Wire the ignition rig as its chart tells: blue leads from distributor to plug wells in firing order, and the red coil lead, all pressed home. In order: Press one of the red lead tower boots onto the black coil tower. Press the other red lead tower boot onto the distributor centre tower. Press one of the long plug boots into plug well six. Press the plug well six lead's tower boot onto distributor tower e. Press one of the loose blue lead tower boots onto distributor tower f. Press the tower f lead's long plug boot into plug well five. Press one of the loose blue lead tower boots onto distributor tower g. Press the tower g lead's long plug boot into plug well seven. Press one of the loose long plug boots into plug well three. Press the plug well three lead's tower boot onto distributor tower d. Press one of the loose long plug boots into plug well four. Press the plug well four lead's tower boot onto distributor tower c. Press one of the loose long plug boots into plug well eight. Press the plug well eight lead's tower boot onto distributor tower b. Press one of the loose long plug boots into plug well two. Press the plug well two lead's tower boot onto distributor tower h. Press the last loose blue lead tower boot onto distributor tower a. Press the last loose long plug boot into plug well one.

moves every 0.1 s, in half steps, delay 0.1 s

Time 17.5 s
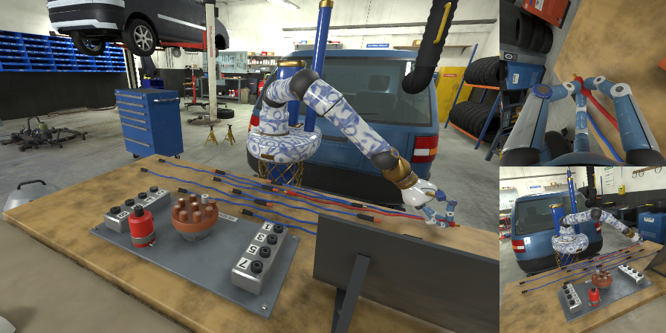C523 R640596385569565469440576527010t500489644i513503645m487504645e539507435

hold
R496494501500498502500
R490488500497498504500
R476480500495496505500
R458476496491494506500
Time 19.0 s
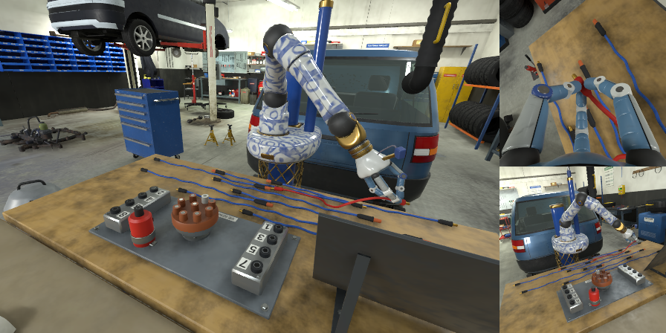C523 R592575382556573461417553481010t500489644i513504645m487504645e515474449

R404464493482482521500
R404462493482482521500i482496491
R406462491482482521500
R406464491482482521500
R404464493484482521500
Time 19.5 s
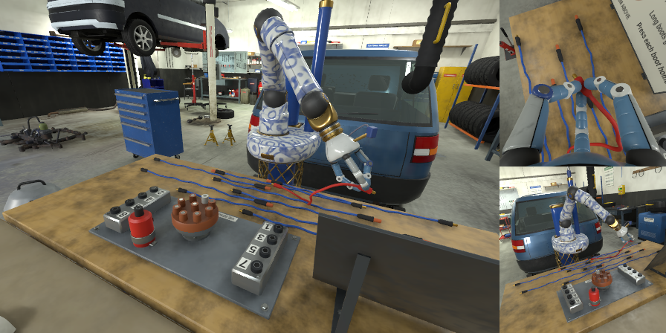C523 R567565380548576457414532460009t500489644i513504645m487504645e508463461

R404462491484482521500
R406462491484482521500
R406466491484482523500
R404468491484482523500m517495490
R404474493486482522500
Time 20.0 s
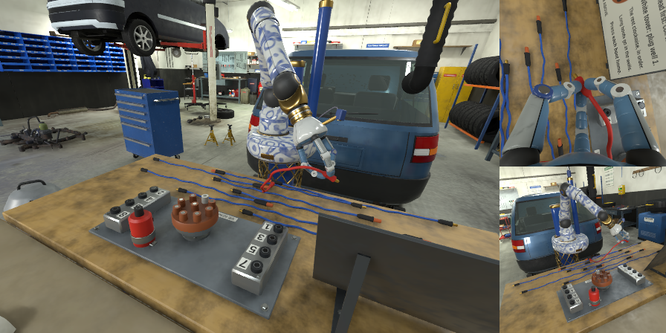C523 R541555378540578453419507442009t500489644i513504645m487504645e502457471

R402480492486482522500
R400486490486482522500t500504498m518496490
R400492490486480524500
R400498492488480524500
R398500492488482524500m519497490
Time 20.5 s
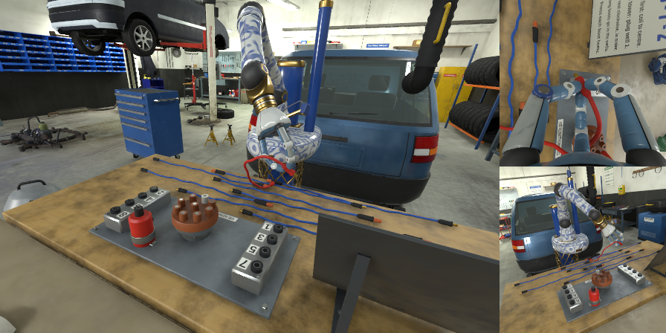C523 R514552376532580449431483429009t500489644i512505645m486504645e493457476

R398500492488482524500
R398498492488482524500t500508496i483493491m518494491
R398498492488482524500
R398500492488480524500
R398500492489480525500
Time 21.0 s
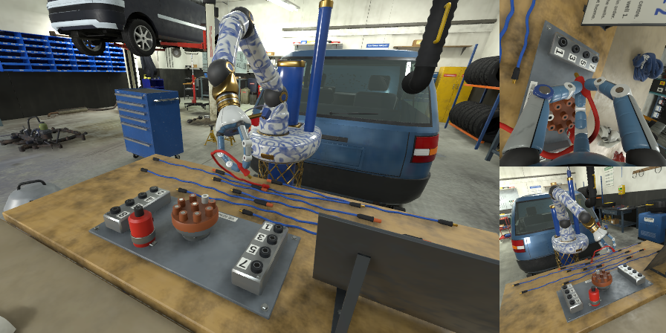C523 R486552374524580445451461422009t500491643i512505645m486503646e483461478

R398498492489482525500i483492490
R400498490489482525500
R400500492489482525500
R398500492489482525500
R398498492491482527500
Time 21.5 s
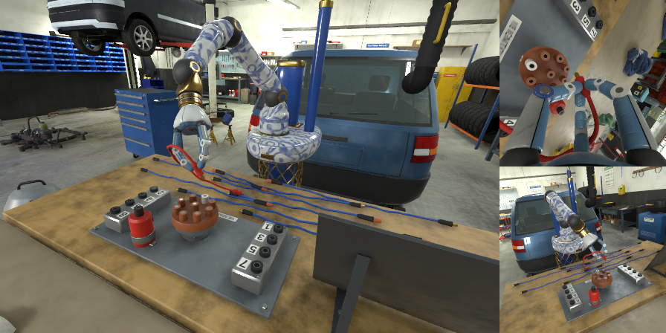C523 R459552372516580442476446420009t500491643i512505645m486503646e472469479

R400498490491482527500
R404502491491482525500
R406504491492484523500
R421512488494488521500
R440520485495490517500
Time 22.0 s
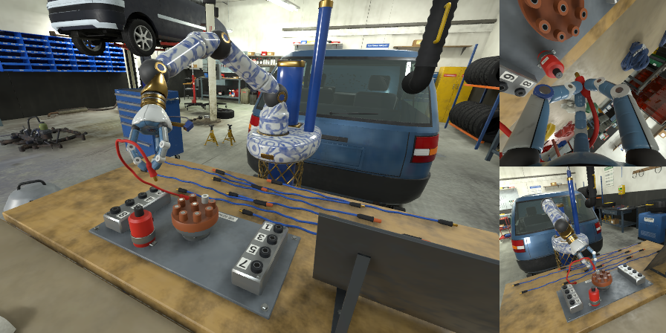C523 R434553370508578439501438421009t500491643i512505645m486503646e464480478

R460530483496492511500
R477538484497496508500
R491538484
R498534487
R500524490
